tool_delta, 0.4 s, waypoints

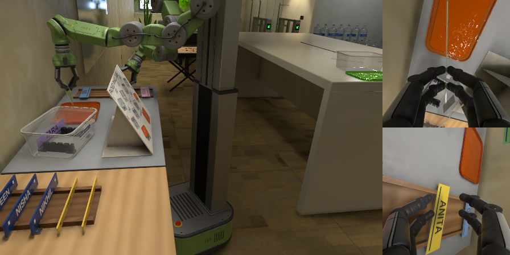R -399 472 1684, -49 72 -49, -67 -67 -32, 51, tips 18 -33 146, 18 34 146, -18 33 146, -18 -33 146. L -535 374 1234, 2 100 -3, 88 0 47, 0, tips 19 7 146, 18 -8 147, -18 -8 146, -18 8 146. Base. Camera 1410, 1 41 91, 100 -3 0

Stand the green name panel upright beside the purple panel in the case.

R481429439545482520501t500499500i500500500m500500500r500500500 L405449499502501529501t500488495i500517492m500516492r500484492 B500500500
